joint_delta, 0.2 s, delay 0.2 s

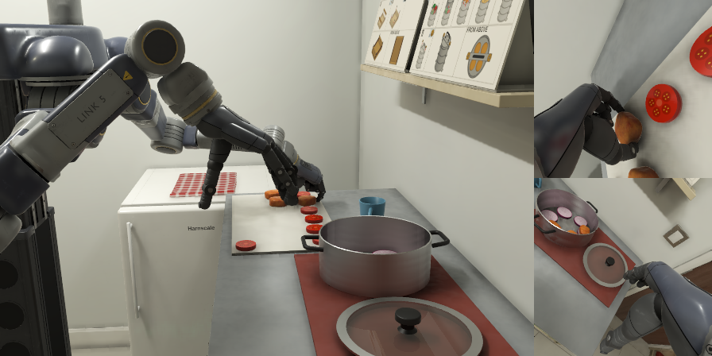R joints 94 76 -53 124 88 -92 14, 358 -332 272, 0 0 -100, 99 17 0, 96, tips 15 -12 123, 21 106 124, 4 106 125, -13 107 122, -28 104 102. L joints 72 60 -90 84 24 -59 21, 538 463 25, -4 42 -91, -100 -9 0, 32, tips 15 -14 124, 15 -79 125, 6 -44 69, -9 -40 61, -21 -40 55. Torso joints 655. Base. Camera 358 -1072 490, 4 97 -25, 100 -5 -2

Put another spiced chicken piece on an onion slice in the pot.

R500502502499502499500500t500500500 L497529510527527469502485t500494499i500505500m500500498r499499499l500500499 T499 B500500500
